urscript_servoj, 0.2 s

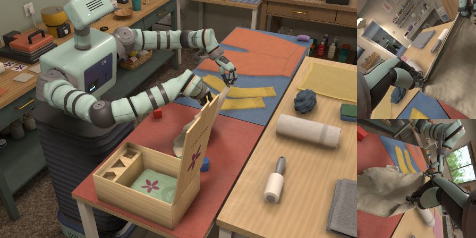R joints 94 38 -57 67 131 -77 -34, 606 -1 208, 25 13 -96, -11 99 10, 0, tips 12 34 105, 19 40 105, 3 39 106. L joints 72 58 -36 101 85 -96 71, 607 202 205, 14 -2 -99, -98 15 -14, 0, tips 12 -33 105, 19 -43 106, 3 -41 104. Torso joints 219. Base. Camera 1076 -1083 1004, -39 71 -58, 89 46 -3
servoj([1.6423, 0.6704, -1.0000, 1.1760, 2.2866, -1.3459, -0.5888]) # right
rq_move(255) # right
set_thumb([0.012, 0.034, 0.105]) # right
set_index([0.019, 0.040, 0.105]) # right
set_middle([0.003, 0.039, 0.106]) # right
servoj([1.2641, 1.0162, -0.6334, 1.7658, 1.4798, -1.6837, 1.2313]) # left
rq_move(255) # left
set_thumb([0.012, -0.033, 0.105]) # left
set_index([0.019, -0.043, 0.106]) # left
set_middle([0.003, -0.041, 0.104]) # left
set_torso([0.219])
set_base([0.000, 0.000, 0.0000])

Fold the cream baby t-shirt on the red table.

servoj([1.6379, 0.6664, -0.9991, 1.1705, 2.2712, -1.3340, -0.5993]) # right
rq_move(254) # right
set_thumb([0.018, 0.070, 0.083]) # right
set_index([0.013, 0.016, 0.090]) # right
set_middle([0.005, 0.026, 0.098]) # right
servoj([1.2682, 1.0085, -0.6420, 1.7540, 1.4684, -1.6879, 1.2357]) # left
set_thumb([0.018, -0.071, 0.083]) # left
set_index([0.015, -0.018, 0.091]) # left
set_middle([0.005, -0.030, 0.098]) # left
set_base([0.000, 0.000, 0.0003])
